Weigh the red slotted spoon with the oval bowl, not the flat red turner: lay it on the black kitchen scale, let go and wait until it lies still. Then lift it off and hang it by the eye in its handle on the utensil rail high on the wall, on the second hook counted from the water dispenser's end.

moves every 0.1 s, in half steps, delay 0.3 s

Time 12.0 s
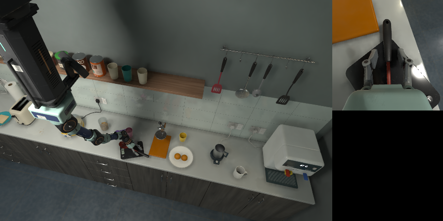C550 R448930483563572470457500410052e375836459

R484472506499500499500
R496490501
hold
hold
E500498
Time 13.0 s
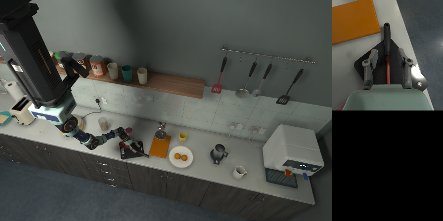C550 R443921485563571469457500410052e366839451

E498358
E498366
E498388
E499420
hold
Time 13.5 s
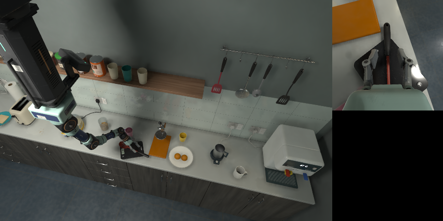C550 R443921485563571469457500410052e366839451

hold
hold
hold
hold
hold
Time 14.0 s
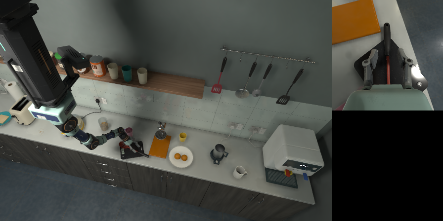C550 R443921485563571469457500410052e366839451

hold
R510516496
R519530493
R520534492
R514530495
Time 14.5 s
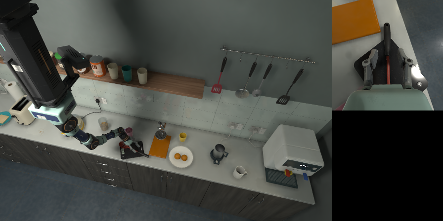C550 R443921485563571469457500410052e366839451

R511530495
R510526496
R506516497
hold
hold
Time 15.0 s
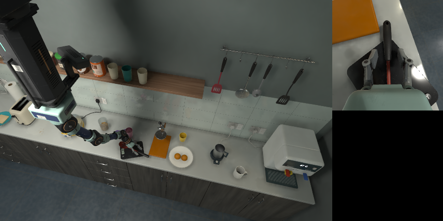C550 R447930483564571469457500410052e374836458

R500500500500498500460
R500500500500498500460
R500500500500500500460
R500500500500500500460
R500500500500500500468
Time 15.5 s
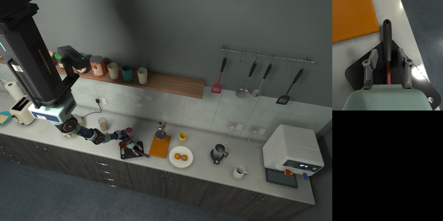C550 R448931483564571470458500409048e376835460

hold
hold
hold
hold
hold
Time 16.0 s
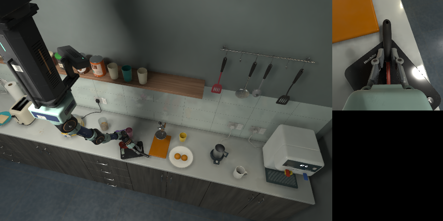C550 R448931483564571470458500409019e376835460

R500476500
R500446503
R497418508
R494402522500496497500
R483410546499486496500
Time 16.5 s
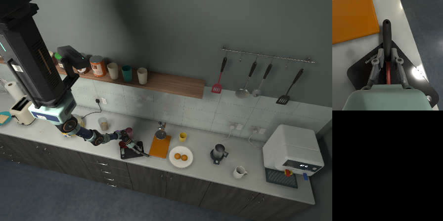C550 R448928483563571470457500410019e374836458

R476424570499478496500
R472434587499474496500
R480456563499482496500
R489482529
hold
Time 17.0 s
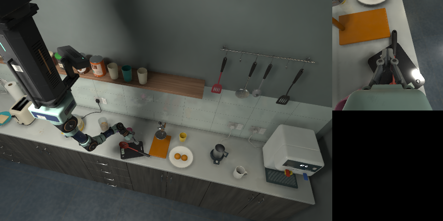C550 R444906495568570477468501405000e364840448

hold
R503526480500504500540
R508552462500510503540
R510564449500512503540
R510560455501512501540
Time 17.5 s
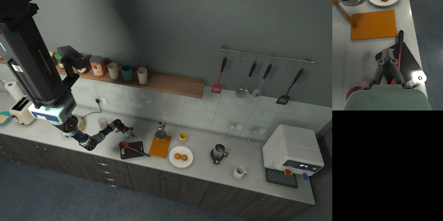C550 R442902501570569481473501404000e363840449

R507562455500512503535
R507552463500510503500
R505532476501506501500
R500518486
hold
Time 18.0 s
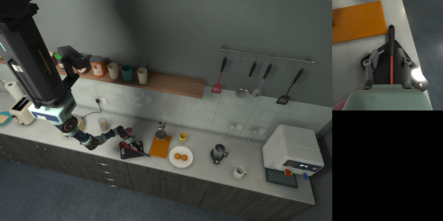C550 R444918489566570473463500407055e366840450

hold
R500500500
hold
R501504499
R510520496500502500500
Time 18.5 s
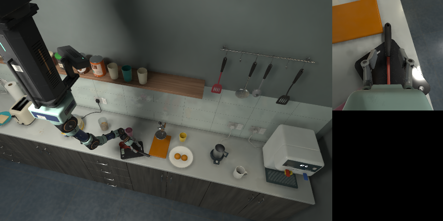C550 R445922486565571473461500408056e367839451

R519536493
R520540492500502500500
R514536492
R509522497
hold
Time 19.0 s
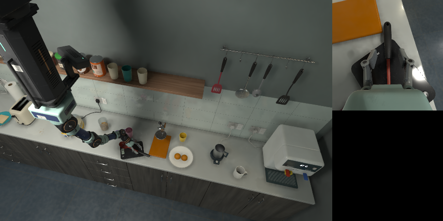C550 R447927485565570472460500408056e370838455

R500502500
R500500500500500500460
R500500500500500500460
R499500499500500500460
R500500500500500500460
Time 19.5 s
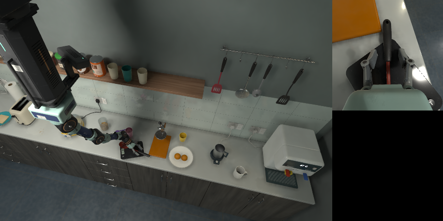C550 R449931484565571472460500408056e376835460

R500500500500500500464
hold
hold
hold
hold
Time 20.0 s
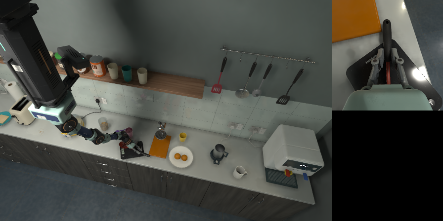C550 R448931484565571472460500408019e376835460

hold
R501474501
R500444503
R490422507500498500500
R481410521500494500500
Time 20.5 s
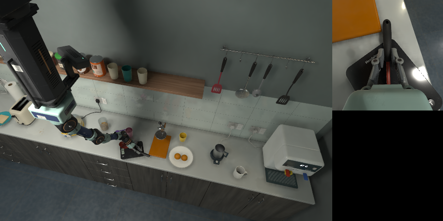C550 R449930484565571472460500408019e376835460

R462424547499482499500
R444448572499470499500
R433466583499466499500
R430470586500464500500
R424472583500464500500
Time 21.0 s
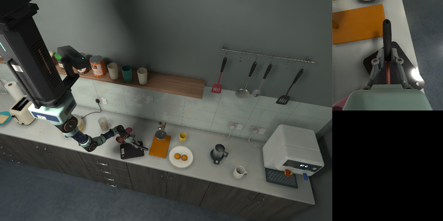C550 R443911491567571478468500405019e364841447

R419472577501464499500
R415470570503464500500
R406470564501464501500
R407468558500464500500
R402468557500462500500
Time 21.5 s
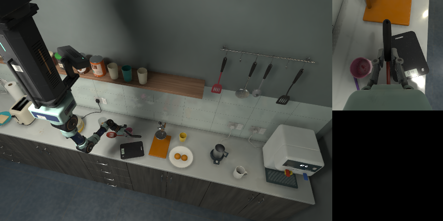C550 R423903512572570500500500400019e357842444

R398468550500462500500
R396468541500462500500
R394466534501462501500
R392464528501460501500
R392466520500462500500
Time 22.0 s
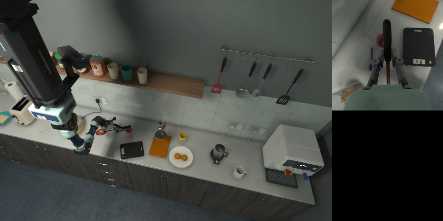C550 R398895526568570523531500405019e353842438

R389466517500462500500
R387464508500460500500
R391462499501460501500
R391462490501460501500
R389460487501458501500
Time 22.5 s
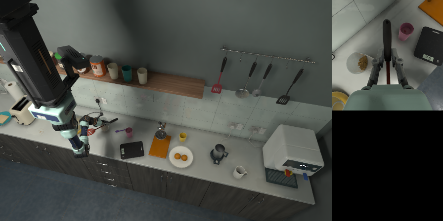C550 R370885532557569544561500421019e353842432

R393462480500460500500
R395460473500458500500
R402462466500460500500
R406462459500460500500
R409462454499460501500
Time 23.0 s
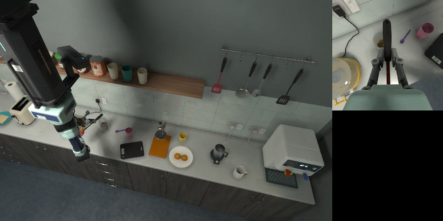C550 R342875528538569562585501448019e357842426

R412460451500460503500
R416458447501458501500
R424460443501460501500
R429462437500460500500
R432460432500460500500
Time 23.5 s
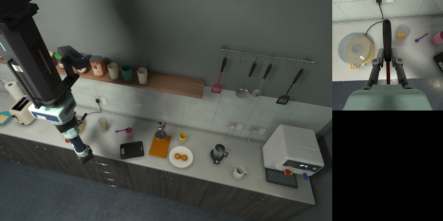C550 R318864516513569572598501481019e363841423

R435460432501460501500
R439462436501462501500
R460476458500474500500
R485492484
hold
